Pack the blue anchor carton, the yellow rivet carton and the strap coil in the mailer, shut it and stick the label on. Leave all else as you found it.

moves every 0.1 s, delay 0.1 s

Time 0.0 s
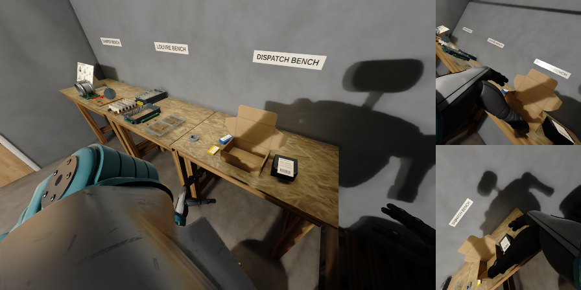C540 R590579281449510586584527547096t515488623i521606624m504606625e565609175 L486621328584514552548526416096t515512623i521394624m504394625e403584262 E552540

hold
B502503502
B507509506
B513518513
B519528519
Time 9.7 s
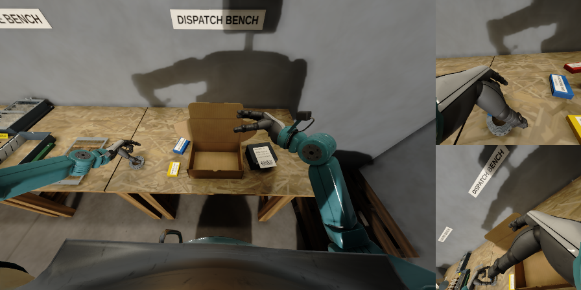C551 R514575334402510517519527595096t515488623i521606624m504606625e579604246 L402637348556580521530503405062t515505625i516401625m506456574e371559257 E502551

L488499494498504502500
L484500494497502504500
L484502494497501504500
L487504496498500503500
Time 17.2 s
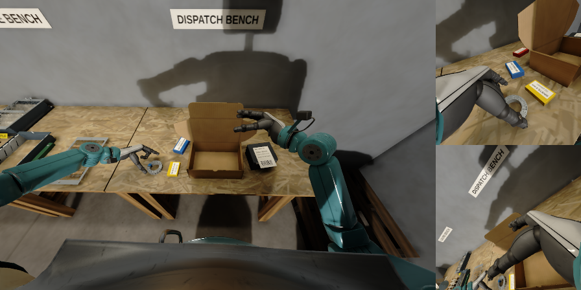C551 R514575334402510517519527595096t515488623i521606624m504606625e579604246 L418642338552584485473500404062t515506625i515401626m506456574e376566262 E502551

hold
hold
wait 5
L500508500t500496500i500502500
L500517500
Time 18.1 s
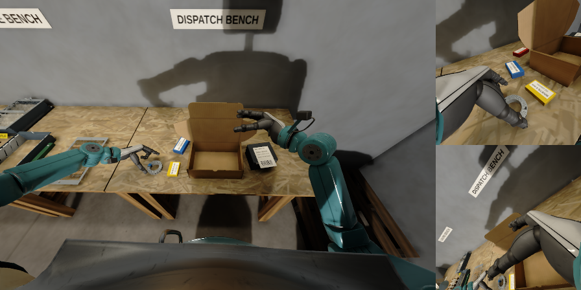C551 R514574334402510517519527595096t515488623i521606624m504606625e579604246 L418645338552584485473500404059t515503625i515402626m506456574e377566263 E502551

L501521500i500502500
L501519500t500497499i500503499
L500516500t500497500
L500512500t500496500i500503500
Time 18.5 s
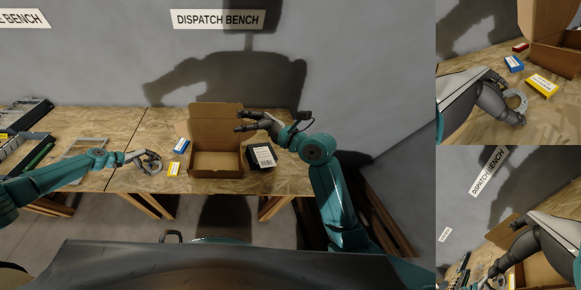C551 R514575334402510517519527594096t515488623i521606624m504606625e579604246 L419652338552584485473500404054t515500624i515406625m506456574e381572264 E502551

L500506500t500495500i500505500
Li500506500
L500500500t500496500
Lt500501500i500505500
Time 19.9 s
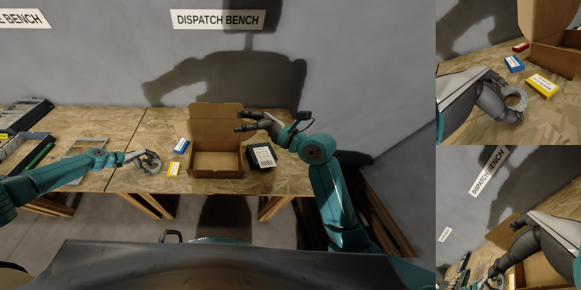C551 R514575334402510517519527595096t515488623i521606624m504606625e579604246 L419646338552584485473500404044t515494624i515414626m506456568e379569264 E502551

L500483500
L500493500t502483499m500500497
hold
hold
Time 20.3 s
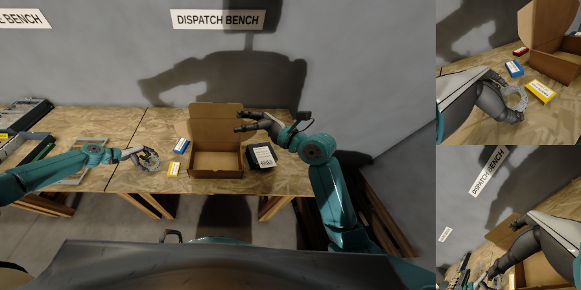C551 R514575334402510517519527594096t515488623i521606624m504606625e579604246 L419643338552584485473500404044t515494624i515414626m506456564e377566263 E502551

L511491501m500499498
L525483502
L538477504500501500500
L546475504
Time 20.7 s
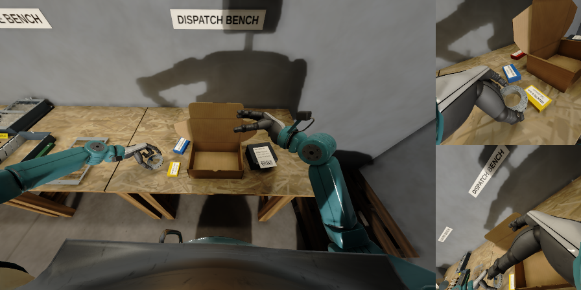C551 R514575334402510517519527595096t515488623i521606624m504606625e579604246 L431636339552584485472500404044t515494624i515414626m506455563e376562264 E502551

L550476505e504481521
L549479504
L541483504
L532487503
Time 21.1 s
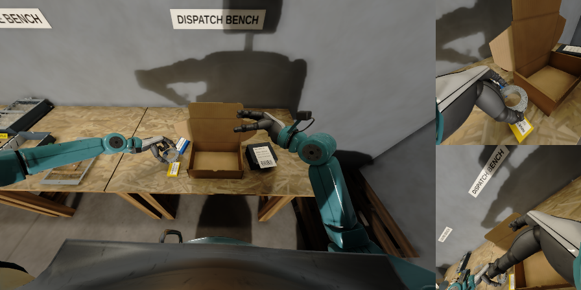C551 R514575334402510517519527594096t515488623i521606624m504606625e579604246 L448629341552584485472500404044t515494624i515414626m506455563e378555274 E502551

L526490502
L526492502
L534493502
L544493502
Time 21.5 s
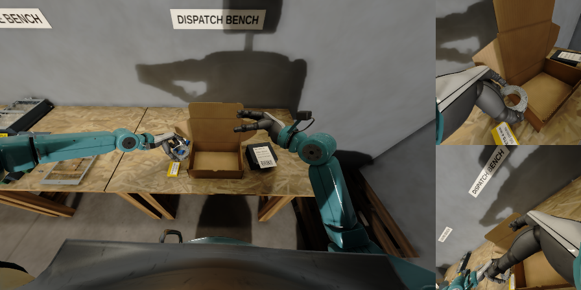C551 R514575334402510517519527595096t515488623i521606624m504606625e579604246 L460626342552584485472500404044t515494624i515414626m506455563e383551281 E502551

L551497502
L554503502
L554511501e533528515
L552517499t503483499e537530513
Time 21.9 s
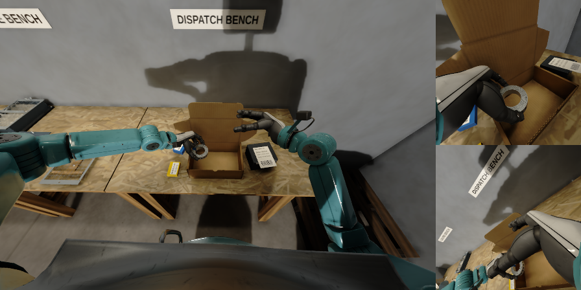C551 R514575334402510517519527594096t515488623i521606624m504606625e579604246 L483627342552584484471500404044t515494624i515414626m506455563e395561288 E502551

L550523497e538532508
L548526496500499500500e540532505
L540527497e537527502
L530526498e531522499
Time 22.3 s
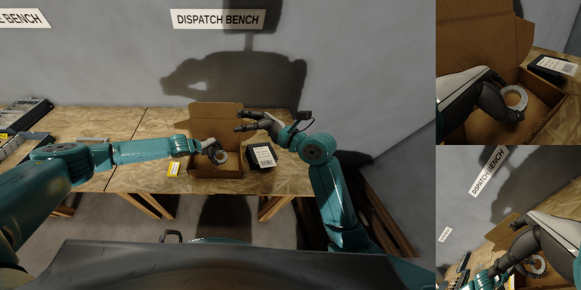C551 R514574334402510517519527594096t515488623i521606624m504606625e579604246 L503638341552584484472499404044t516494624i515414626m506455563e412573291 E502551

L517527499e523518496
L507529499t501487499i501514499e517515495
L501525500t500495500i500505500e512511495
L500518500t500501500i500499500e508507496
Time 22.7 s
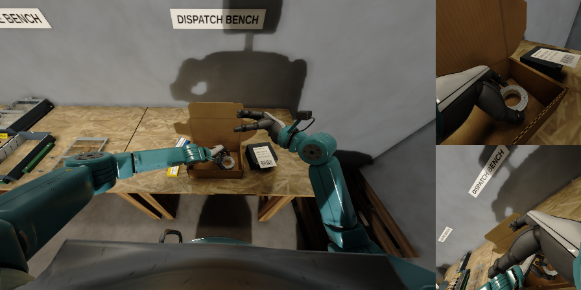C551 R514574334402510517519527595096t515488623i521606624m504606625e579604246 L508650341552584485472500404046t516495624i515413625m506455563e420580289 E502551

L500509500e504503498
Lt500501500i500498500e501501499
Lt500502500i500498500
L499501500t500504500i500495500m500500501
Lm500501505
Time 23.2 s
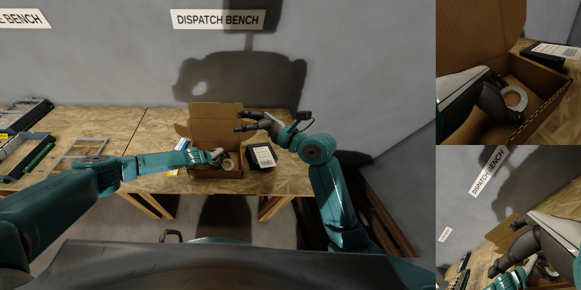C551 R514575334402510517519527595096t515488623i521606624m504606625e579604246 L508652341552584485472500404049t516497624i515411625m506455563e421581289 E502551

Lm500501506
L500492500t499501500m500500506
L500478500m500500506
L499469500m500500505
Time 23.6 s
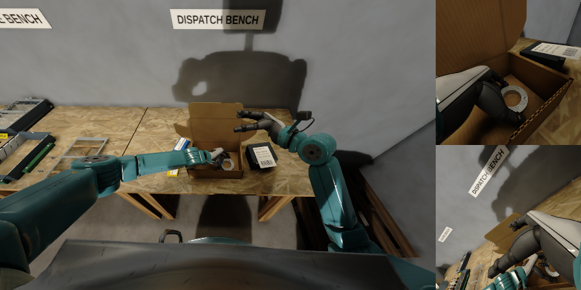C551 R514575334402510517519527594096t515488623i521606624m504606625e579604246 L508650341552584485472500404053t515500624i515407625m506456569e419579289 E502551

L497467500
L490466499t500505500i500494500m500500502e479482505
L479464497500501501500t500507500i500492500e471477504
L470466496500500502500e466476499
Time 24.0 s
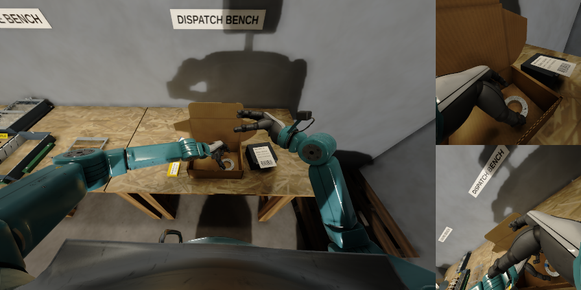C551 R514574334402510517519527595096t515488623i521606624m504606625e579604246 L503633340552584485472500404061t515504624i515401625m506456574e410572291 E502551

L464472495500499502500e465478494
L460479496500496502500e465483488
L457487497500493502500e467488483
L461494499500492502500e473493483
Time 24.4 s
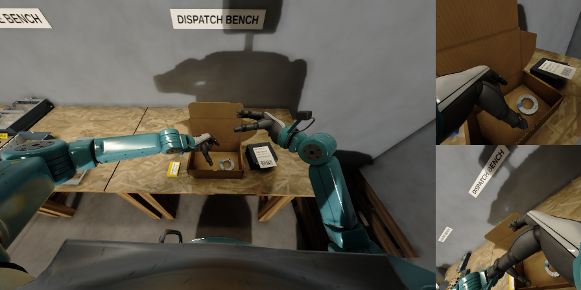C551 R514575334402510517519527595096t515488623i521606624m504606625e579604246 L486624339550586489478500402064t515507624i515399625m506456574e395565286 E502551

L471499499500493502500e481496487
L476501499500493502500
L473502500500493502500
L464507499500492502500
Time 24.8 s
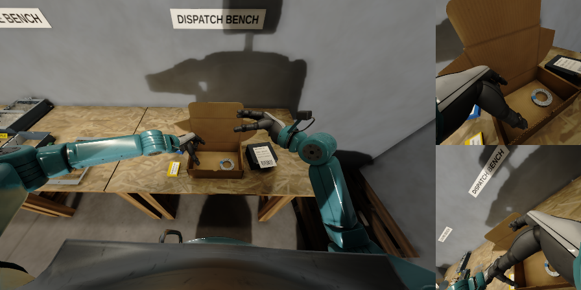C551 R514574334402510517519527594096t515488623i521606624m504606625e579604246 L474623338548587494489499401064t515507624i515399625m506456574e387563280 E502551

L454512497501492503500
L450517496501494503500
L450522495500497502500
L455525495500499502500
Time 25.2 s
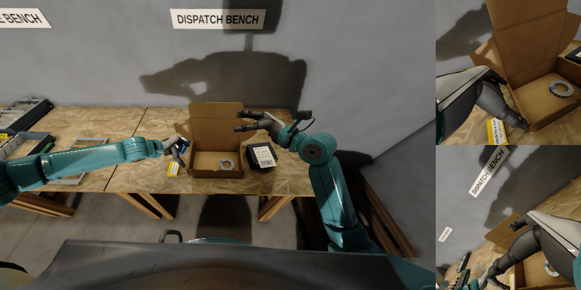C551 R514574334402510517519527595096t515488623i521606624m504606625e579604246 L454630337545589499498500400064t515507624i515399625m506456574e379562270 E502551

L464525496
L477524497
L489522498e502504500
L497515500e504504503
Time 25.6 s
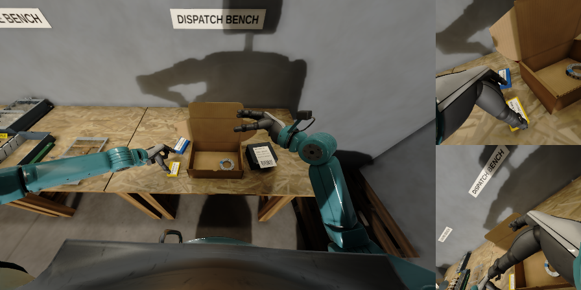C551 R514574334402510517519527595096t515488623i521606624m504606625e579604246 L443641335544590499498500400064t515507624i515399625m506456574e377562266 E502551

L500507500e502502502
L500502500500500501500e501501500
hold
hold
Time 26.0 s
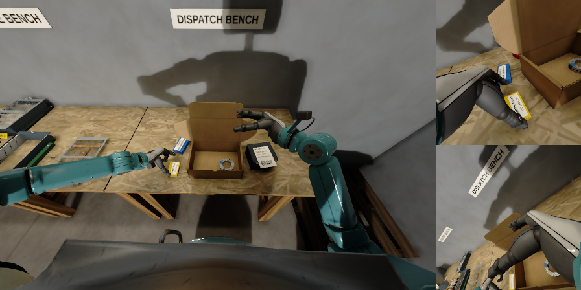C551 R514575334402510517519527595096t515488623i521606624m504606625e579604246 L442643336544590499497500400064t515507624i515399625m506456574e377563266 E502551

hold
L500508500t500495500i500504500
L501516499500501500500
L501519499i500504500
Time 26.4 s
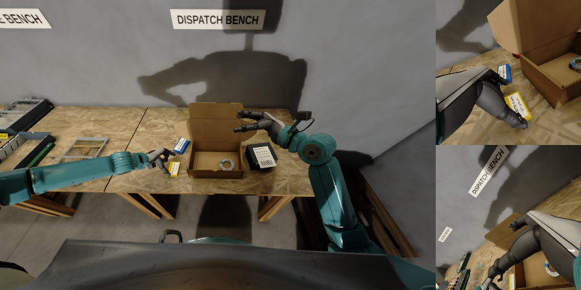C551 R514575334402510517519527595096t515488623i521606624m504606625e579604246 L442645335544590499497500400060t515504625i515402626m506456574e378565266 E502551

L500518500t500496501i500503501
L500516500t500498500i500502500
L500512500t500496500i500503500
L500506500
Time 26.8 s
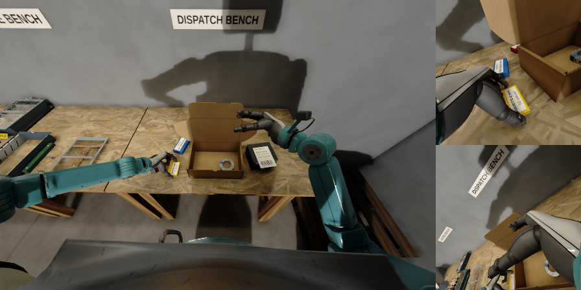C551 R514575334402510517519527594096t515488623i521606624m504606625e579604246 L443653335544590499497500400053t515499625i515406626m506456574e381569267 E502551

Lt500497500i500503500
Lt500496500i500503500
Lt500501500
Lt500499500i500499500
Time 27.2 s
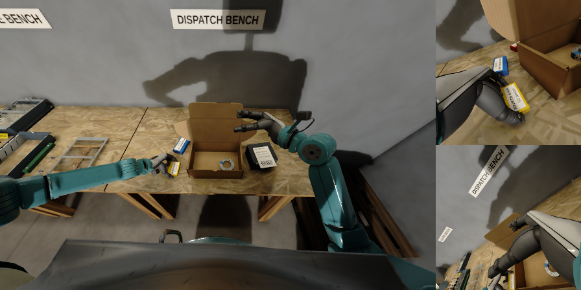C551 R514575334402510517519527595096t515488623i521606624m504606625e579604246 L443653335544590499497500400048t515496625i515410626m506456574e381570267 E502551

Lt500493500i500506500m500500499
Lt501486500i501512500m500500497
L500499500t501484500i501515500
L500492500m500500497
L500483500t501483499i501516500m500500497
L500477500m500500497
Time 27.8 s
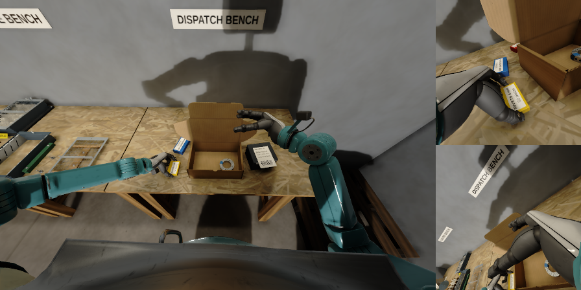C551 R514575334402510517519527595096t515488623i521606624m504606625e579604246 L443650335544590499497500400046t515495625i515410626m506456570e380568266 E502551

L500476500m500500497
L500484500
Lm500500497
hold
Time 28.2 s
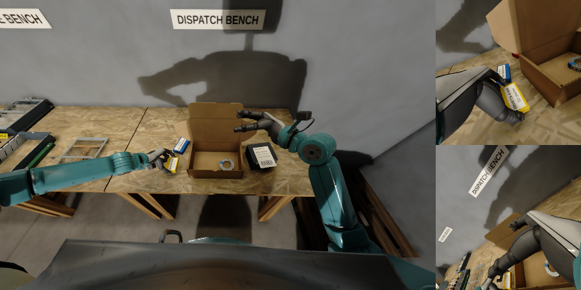C551 R514575334402510517519527595096t515488623i521606624m504606625e579604246 L443643335544590499497500400046t515494624i515410626m506456566e378564266 E502551

Lm500500497
L501498501
L506489503
L512479505m500499498
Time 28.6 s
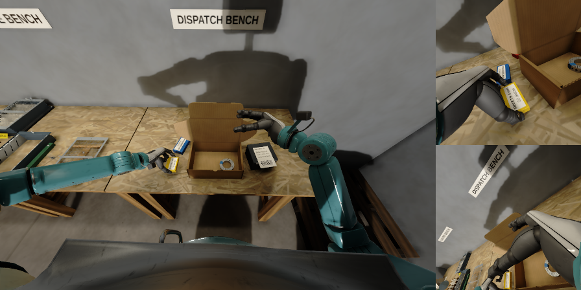C551 R514575334402510517519527595096t515488623i521606624m504606625e579604246 L444641336544590499497500400046t515494624i515410626m506456564e378563267 E502551

L518474507
L523474508
L528477507e509497516
L529482507
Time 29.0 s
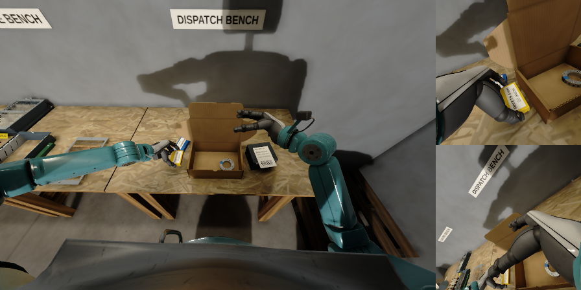C551 R514575334402510517519527594096t515488623i521606624m504606625e579604246 L453631339544590499497500400047t515494624i515410626m506455562e379561271 E502551

L525488506
L520492504
L523494504
L530496505
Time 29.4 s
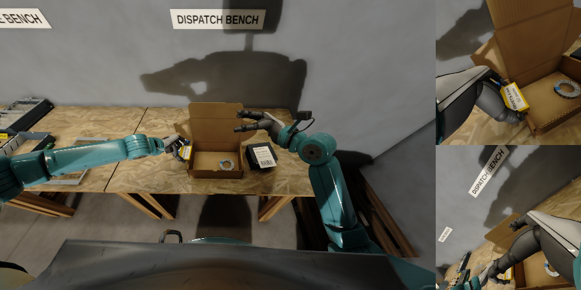C551 R514574334402510517519527595096t515488623i521606624m504606625e579604246 L463627341544590499497500400047t515494624i515410626m506455562e384563277 E502551

L535502505
L536510503e525515515
L535520501500499500500e528519513
L534528499e531524508
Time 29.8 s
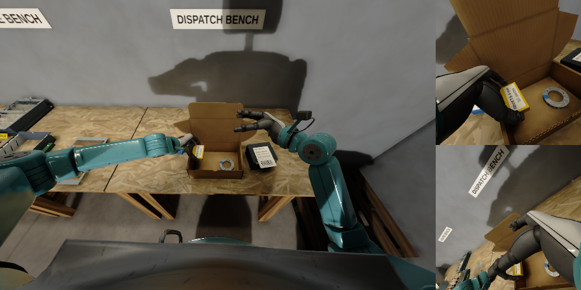C551 R514574334402510517519527594096t515488623i521606624m504606625e579604246 L478631343544590499497500400047t515494624i515410626m506455562e395569283 E502551

L530533498500499500500e529525503
L523533498e526523500
L513532499e519519497
L505530500t500488500i500512500e514515495
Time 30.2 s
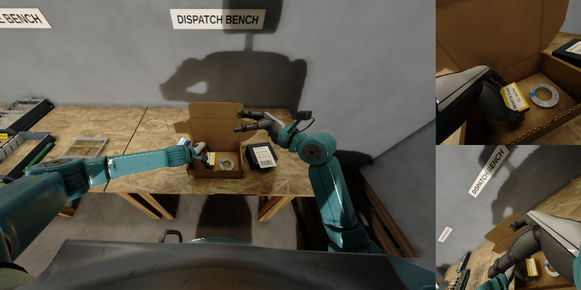C551 R514574334402510517519527594096t515488623i521606624m504606625e579604246 L488645342543590499498500400047t515494624i515410626m506455562e406579284 E502551

L501524500t500496500i500504500e509511495
L500517499t500501500i500499500e506508496
L500508500t500501500i500499500e503504498
Lt500502500i500499500e501501499
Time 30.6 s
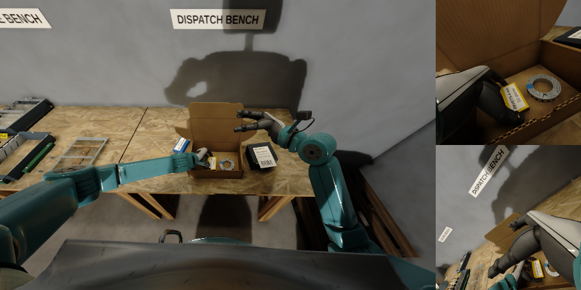C551 R514574334402510517519527595096t515488623i521606624m504606625e579604246 L488653342544590499498500400049t515496624i515408625m506455562e409582282 E502551

Lt500502500i500498500
Lt500504500i500497500
Lt500503500
Lt500503500i500499500m500501505
L500490500m500502507
L500477500m500501509
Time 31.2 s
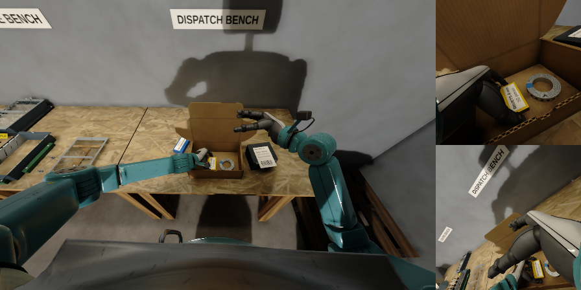C551 R514575334402510517519527594096t515488623i521606624m504606625e579604246 L489651342544590499498500400055t515501624i515405625m506456566e409582282 E502551

L499470500500499500500m500500506
L497470500500498499500t500499500i500501500m500500505e488487505
L493473500501494498500t500498500i500502500e487490501
L487477500501489498500t500493501i500507501m500500501
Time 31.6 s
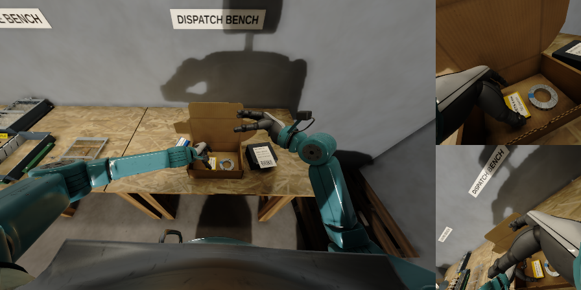C551 R514574334402510517519527594096t515488623i521606624m504606625e579604246 L487639342545589502502501400053t515500624i515406625m506457574e404577283 E502551

L482481500501486498500t500497500i500503500m500500501
L480483500502484497500t500496500i500504500m500499500
L478484500502482496500t500502499i500498499
L477485500502482496500t500501500i500499500
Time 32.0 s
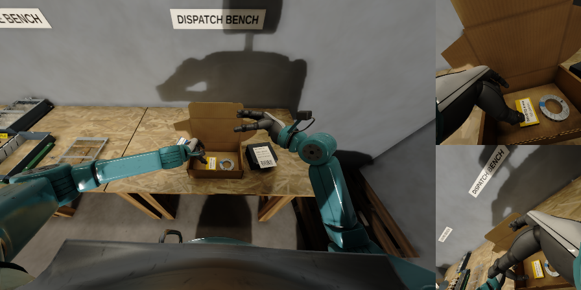C551 R514574334402510517519527595096t515488623i521606624m504606625e579604246 L478630343547587516529502404049t515497624i515410625m506456574e398578279 E502551

L476486500502482497500
L475487500502483497500
L476488499502486498500
L479491499501490499500e490496494
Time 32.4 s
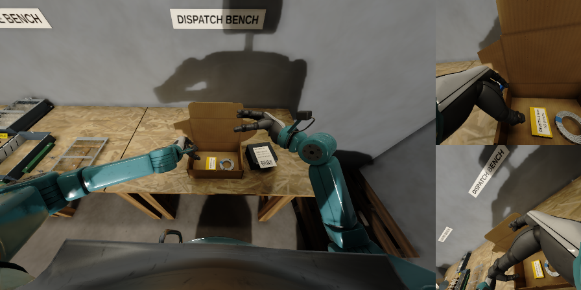C551 R514574334402510517519527595096t515488623i521606624m504606625e579604246 L467624343545584529550504413049t515497625i515410626m506456574e394579274 E502551

L482495500501492499500e492495496
L483497502501493499500
L480501507501492499500
L476504513501489498500
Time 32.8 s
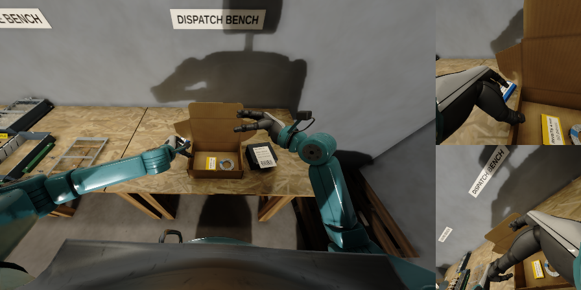C551 R514575334402510517519527595096t515488623i521606624m504606625e579604246 L459624345543583536560504420049t515497625i515410626m506456574e391577272 E502551

L477508518501488498500
L480510520501489498500
L486510519501491499500
L489509516501492499500
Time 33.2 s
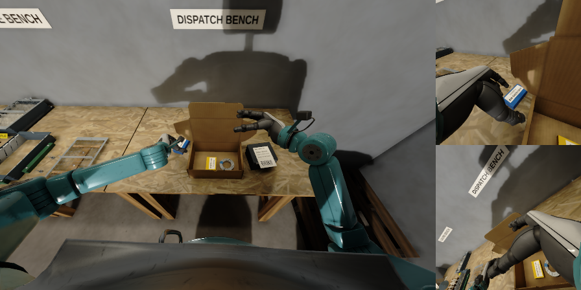C551 R514575334402510517519527594096t515488623i521606624m504606625e579604246 L451627352539582542571503429049t515497625i515410626m506456574e392579271 E502551

L489510519502491499500e509504506
L487513524502489498500e514505509
L488514527502487497500
L492513525502486497500
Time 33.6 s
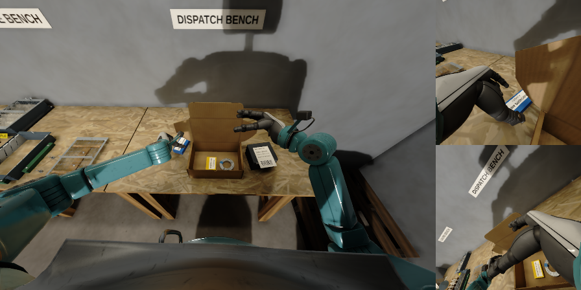C551 R514574334402510517519527595096t515488623i521606624m504606625e579604246 L446632362535579550581502441049t515497625i515410626m506456574e398582275 E502551

L498510519501488498500
L502506513501492499500
L504506510501493499500
L505508509501492498500
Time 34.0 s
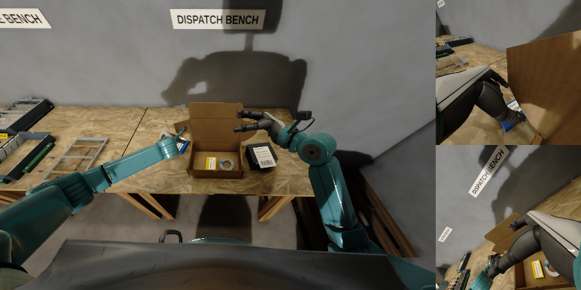C551 R514575334402510517519527594096t515488623i521606624m504606625e579604246 L446636369529578556588501453049t515497625i515410626m506456574e406585278 E502551

L504512508501494499500
L502516505501497500500
L500514501
hold
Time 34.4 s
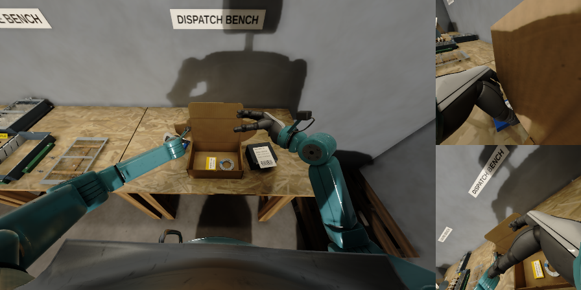C551 R514575334402510517519527594096t515488623i521606624m504606625e579604246 L447641372527577558591500459049t515497625i515410626m506456574e412587279 E502551

hold
hold
L494496499500504500500t500504500i500496500
L487491499499509501500e475489497
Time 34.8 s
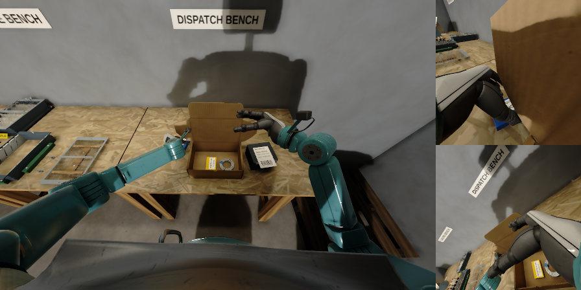C551 R514575334402510517519527594096t515488623i521606624m504606625e579604246 L445641371529577557589500455052t515499625i515407626m506456574e410587278 E502551

L481487499499514501500
L478484499499518501500
L476483501498519502500
L476483503498519502500
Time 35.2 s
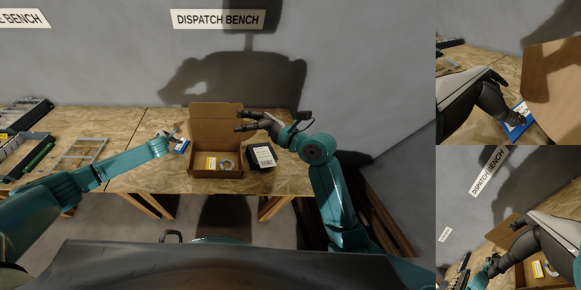C551 R514574334402510517519527595096t515488623i521606624m504606625e579604246 L437635371538579548577501437055t515501625i515406626m506456574e396579276 E502551

L477485507498518502500
L478487511499517501500
L482491514499514501500
L486494514499511501500
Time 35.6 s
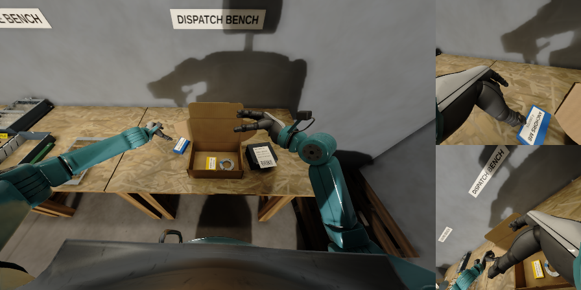C551 R514574334402510517519527595096t515488623i521606624m504606625e579604246 L428629375548581535558501418055t515501625i515406626m506456574e388570276 E502551

L488496514499509501500
L488498513499509501500e501483513
L489500508499510501500e500481512
L487501502499512501500
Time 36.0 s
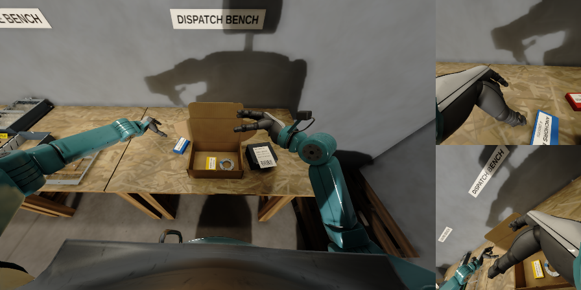C551 R514574334402510517519527594096t515488623i521606624m504606625e579604246 L424629379551582528547501412055t515501625i515406626m506456574e388563281 E502551

L486505489499513502500
L487507478499514502500
L489509472498513502500
L490508475499510501500e489492492
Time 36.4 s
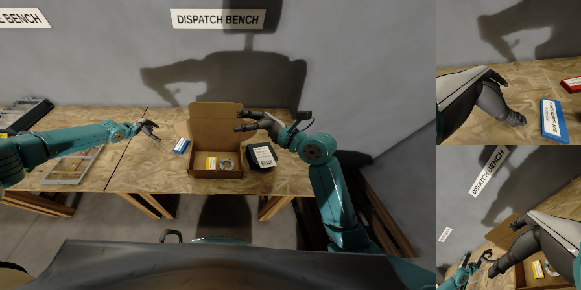C551 R514574334402510517519527595096t515488623i521606624m504606625e579604246 L418632370553584516528501404055t515501625i515406626m506456574e384554281 E502551

L495506484499506501500e492502490
hold
hold
hold
